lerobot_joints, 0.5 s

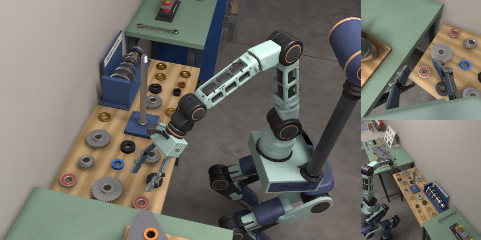R joints -3 12 21 105 -2 28 -4, 577 233 150, 51 27 -82, 47 -88 1, 74. Torso joints 103. Base. Camera 639 1014 1136, -15 -72 -68, -99 12 9
{"j1.pos": -3.4, "j2.pos": 12.1, "j3.pos": 20.6, "j4.pos": 105.2, "j5.pos": -2.5, "j6.pos": 28.3, "j7.pos": -4.0, "grip.pos": 54, "t1.pos": 102.9, "forward.pos": 0.0, "left.pos": 0.0, "turn_left.pos": 0.0}

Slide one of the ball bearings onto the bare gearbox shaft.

{"j1.pos": -3.3, "j2.pos": 11.9, "j3.pos": 20.6, "j4.pos": 104.8, "j5.pos": -2.3, "j6.pos": 28.9, "j7.pos": -4.2, "grip.pos": 54, "t1.pos": 50.7, "forward.pos": 0.1, "left.pos": -0.1, "turn_left.pos": 0.0}
